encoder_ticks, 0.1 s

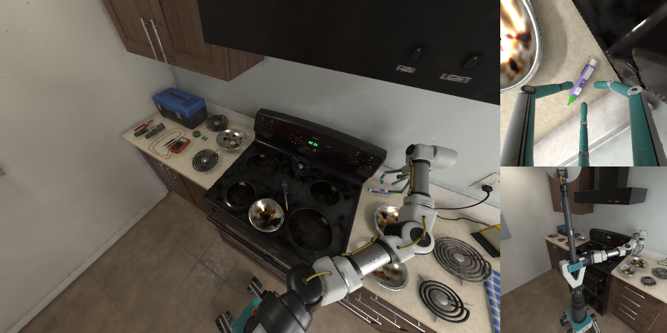R joints 83 117 -61 51 87 -96 -12, 4 -958 76, 10 -14 -99, 60 -78 17, 48, tips 0 -31 199, 26 15 199, -26 15 199. Torso joints 250. Base. Head -42 50. Camera 142 -65 854, 47 -42 -77, -67 -74 -1
2989,3380,1349,2629,3043,954,1910,48,0,-31,199,26,15,199,-26,15,199,250,0,0,2048,1569,2621

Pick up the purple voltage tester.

2999,3375,1332,2623,3043,965,1907,48,0,-30,199,26,15,199,-26,16,199,250,0,0,2048,1569,2621
